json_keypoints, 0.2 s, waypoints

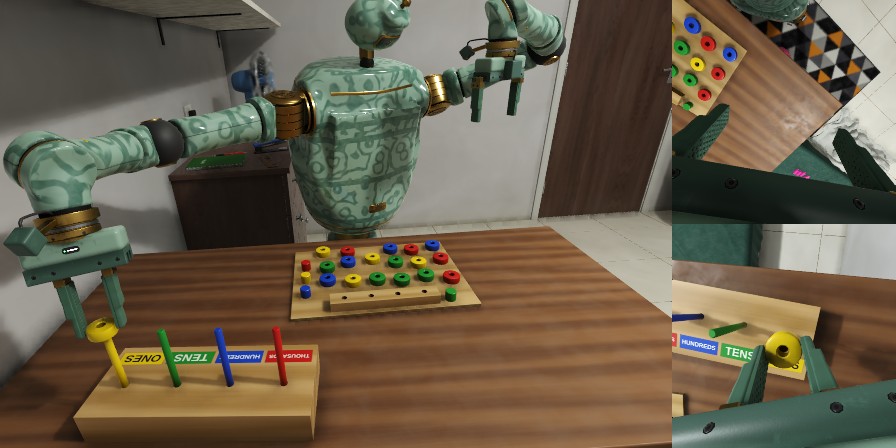R 482 -684 163, 26 -1 -97, -13 -99 -3, 35. L 381 167 326, 0 0 -100, 0 100 0, 110. Camera 996 -588 477, -81 42 -42, 48 87 -5
{"right": {"points": [451.2, -682.5, 278.9, 486.0, -656.2, 163.8, 478.8, -711.0, 162.4]}, "left": {"points": [380.8, 166.6, 446.1, 381.0, 232.1, 326.4, 381.6, 102.1, 325.9]}}

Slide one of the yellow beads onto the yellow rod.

{"right": {"points": [450.8, -682.7, 238.8, 483.7, -673.7, 123.3, 481.2, -693.5, 122.8]}, "left": {"points": [381.0, 165.9, 446.8, 380.3, 231.3, 327.1, 382.7, 101.3, 326.6]}}
